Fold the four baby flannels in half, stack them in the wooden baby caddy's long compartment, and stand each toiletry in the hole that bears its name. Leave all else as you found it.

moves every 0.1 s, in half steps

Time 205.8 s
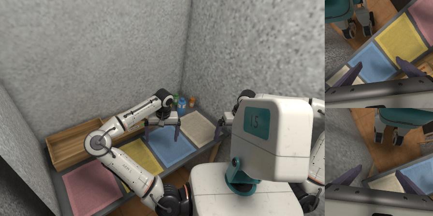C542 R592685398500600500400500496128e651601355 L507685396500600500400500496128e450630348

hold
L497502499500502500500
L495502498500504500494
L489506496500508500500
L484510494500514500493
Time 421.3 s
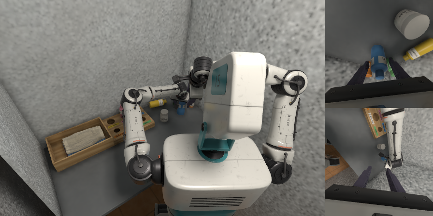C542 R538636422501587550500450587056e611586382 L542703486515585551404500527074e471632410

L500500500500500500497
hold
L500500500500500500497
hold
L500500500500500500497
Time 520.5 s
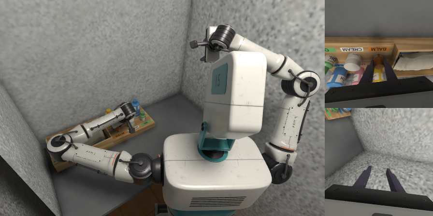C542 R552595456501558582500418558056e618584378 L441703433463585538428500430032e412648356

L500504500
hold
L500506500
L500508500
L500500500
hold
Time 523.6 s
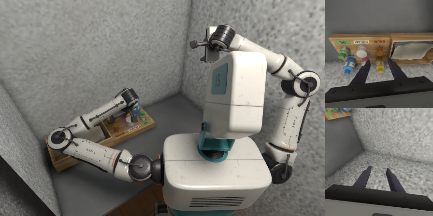C542 R552595456501558582500418558056e618584378 L447680431465586538426500433074e413642360

L509452511497508499500
L507458512499508498509
L506462513499508498500e505482507
L506464513497508499508
L506464513498506501500
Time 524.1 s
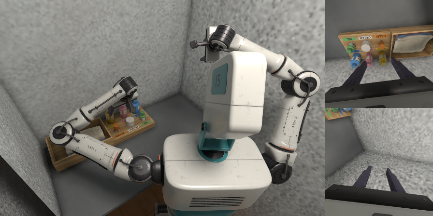C542 R552595456501558582500418558056e618584378 L449669434469587539421499439091e415638363

L506466513499506498507
L506468513499508498500
L505474511
L502480510500504500500
L501486506500504500500
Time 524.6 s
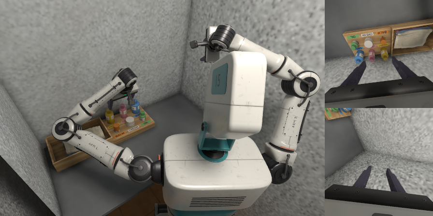C542 R553595456501558582500418558056e618584378 L451662437472588540418500443098e417635366

L501494502
L501498502
hold
hold
hold
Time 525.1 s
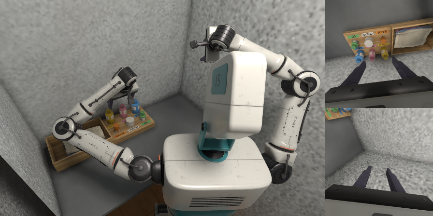C542 R552595456501558582500418558056e618584378 L451661437472588540418500443098e417634367

hold
hold
hold
hold
hold
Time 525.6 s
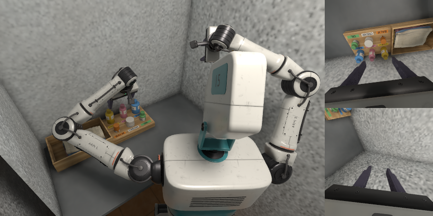C542 R552595456501558582500418558056e618584378 L451661437472587540418500443098e417634367

done
